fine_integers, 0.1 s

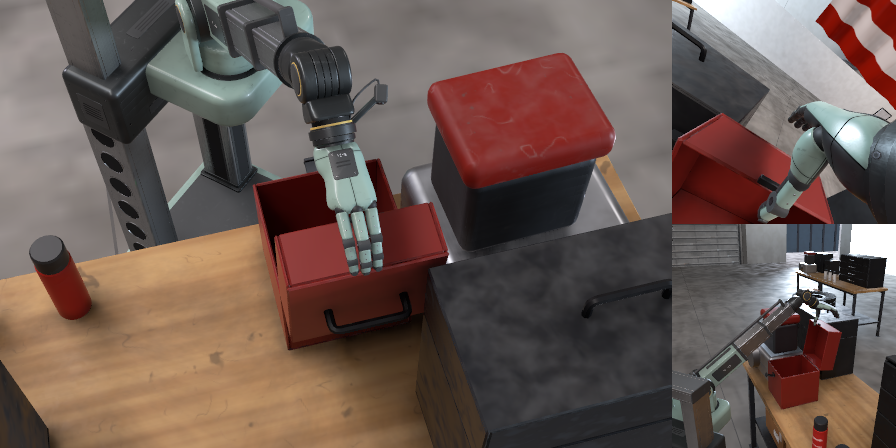R 644 -468 1369, 16 -17 -97, 69 -69 24, 96, tips 15 -24 116, 21 118 117, 4 118 119, -12 119 114. Camera 1028 -1119 2487, -31 48 -82, 86 52 -2
64445,-46769,136856,26934,11176,1247,9600,1468,-2394,11639,2101,11784,11669,383,11788,11850,-1236,11865,11408

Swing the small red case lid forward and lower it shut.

63793,-46117,132608,27541,11470,553,9600,1477,-2378,11542,2100,11809,11698,384,11805,11846,-1237,11850,11415
